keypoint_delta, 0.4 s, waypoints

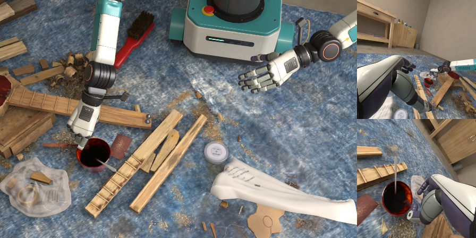R -201 1440 921, -17 98 6, -28 1 -96, 10, tips 17 27 104, 17 68 105, 6 36 87, -8 31 77, -18 32 70. L 264 1207 1024, -81 53 25, 42 24 87, 93, tips 15 10 122, 21 -103 119, 4 -105 123, -13 -106 119, -28 -102 98. Camera 1551, 5 82 57, 100 -6 0

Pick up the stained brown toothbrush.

R499504501498501496501501504t501501500i500500500m500501500r500500501l500500501 L500500500
